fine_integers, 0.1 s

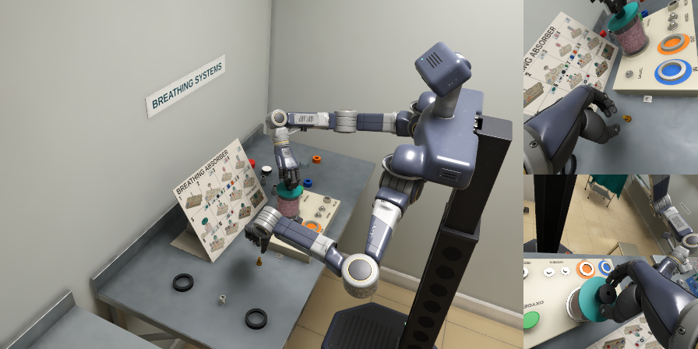R 484 43 1018, 0 0 -100, -75 67 0, 42, tips 15 18 124, 24 75 126, 7 75 126, -9 40 66, -21 39 59. L 461 317 928, 0 0 -100, -64 77 0, 20, tips 15 -30 124, 24 -64 125, 6 -64 125, -10 -40 66, -21 -39 59. Base. Camera 23 1275 1928, 35 -75 -56, -90 -44 3
48379,4261,101803,12810,-28630,27,4235,1486,1779,12438,2408,7529,12560,654,7500,12571,-948,4020,6627,-2134,3857,5939,46124,31738,92796,10727,-29514,17,1952,1478,-2974,12421,2387,-6435,12506,627,-6417,12513,-986,-4005,6602,-2132,-3917,5942,0,0,0

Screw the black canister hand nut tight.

48350,4210,101820,15472,-27325,16,3470,1489,1955,12438,2407,6949,12559,653,6918,12569,-949,4020,6639,-2102,3845,5892,46108,31727,92813,10729,-29518,15,1947,1482,-2950,12424,2392,-6454,12511,626,-6436,12521,-990,-4005,6614,-2112,-3919,5999,-20,3,0
